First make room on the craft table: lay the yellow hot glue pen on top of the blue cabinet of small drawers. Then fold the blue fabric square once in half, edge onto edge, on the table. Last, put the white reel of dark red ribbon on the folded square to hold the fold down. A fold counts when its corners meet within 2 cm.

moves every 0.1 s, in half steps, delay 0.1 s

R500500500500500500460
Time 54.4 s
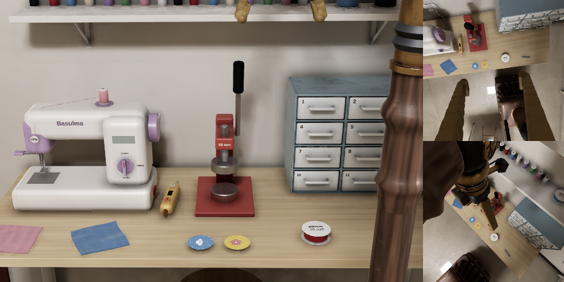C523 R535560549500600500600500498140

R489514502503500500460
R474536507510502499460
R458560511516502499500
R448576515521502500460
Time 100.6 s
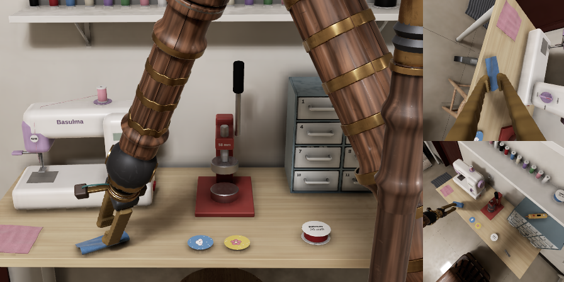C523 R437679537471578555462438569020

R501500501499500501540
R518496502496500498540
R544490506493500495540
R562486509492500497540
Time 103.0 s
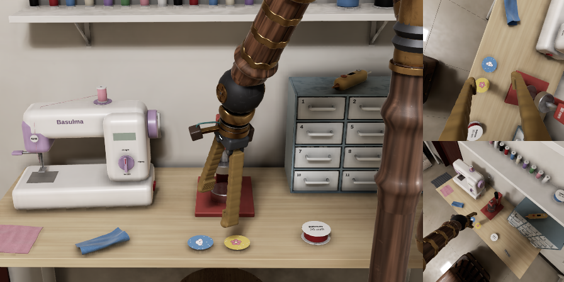C523 R507667547486596523454473584100

R611502512484502488500
R613504514484500488500
R611506515485500487500
R611512515486500488500
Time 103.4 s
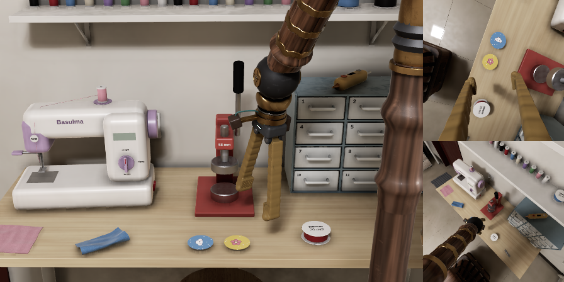C523 R531667550492599512453486587100

R611518515486500488500
R604530513488500490500
R593548513491500490500
R573554509
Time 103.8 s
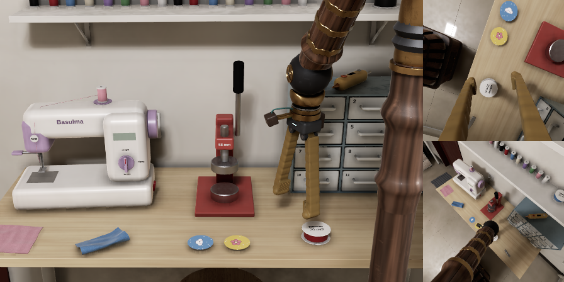C523 R554673553497600502452497588100

R549550507497500494500
R527536503
hold
R503502500
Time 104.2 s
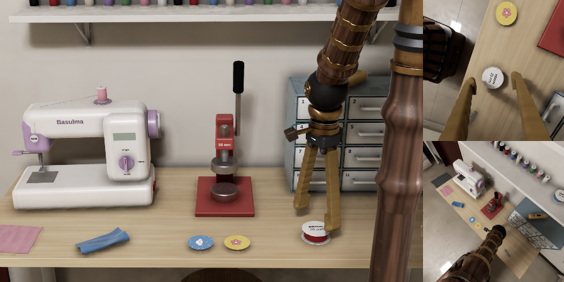C523 R563682554499600499452500588100

hold
hold
R500512500
R500532497
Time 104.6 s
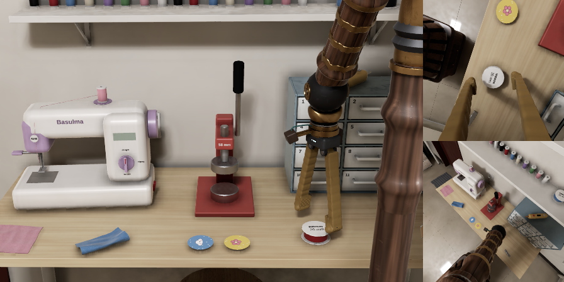C523 R563682554500600500452500588100

R500544497
R500544497
R500532497
hold
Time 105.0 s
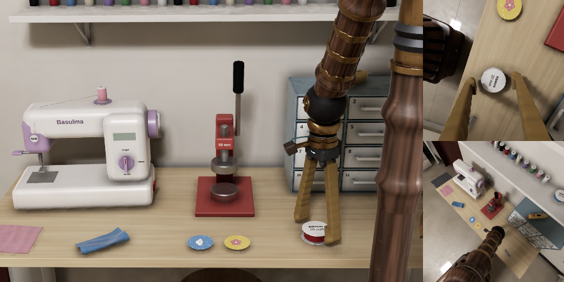C523 R563691553500600500452500588100

hold
hold
hold
R500500500500500500465
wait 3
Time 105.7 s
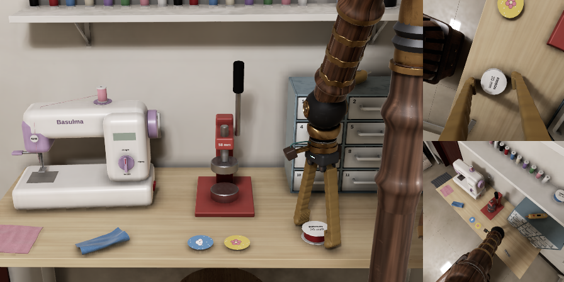C523 R563692553500600500452500588100

hold
hold
hold
hold
